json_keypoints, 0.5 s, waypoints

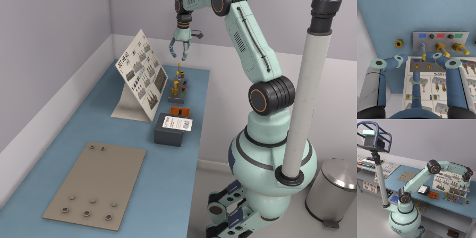R 350 -486 166, 1 -1 -100, 50 87 0, 44, tips 0 -29 146, 26 15 146, -26 15 146. Base. Camera 209 908 807, 7 -80 -60, -99 -13 6
{"arm": {"points": [348.7, -485.7, 285.9, 334.0, -514.0, 165.9, 365.5, -458.7, 165.9], "thumb": [0.0, -29.5, 146.2], "index": [26.0, 15.2, 146.3], "middle": [-25.9, 14.7, 146.3]}, "base": [0.0, 0.0, 0.000]}

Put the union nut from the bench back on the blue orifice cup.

{"arm": {"points": [345.9, -535.9, 255.9, 330.8, -564.9, 136.1, 362.4, -509.6, 135.7], "thumb": [0.0, -29.6, 146.2], "index": [26.3, 15.2, 146.2], "middle": [-26.1, 14.7, 146.3]}, "base": [-0.7, 0.0, 0.000]}
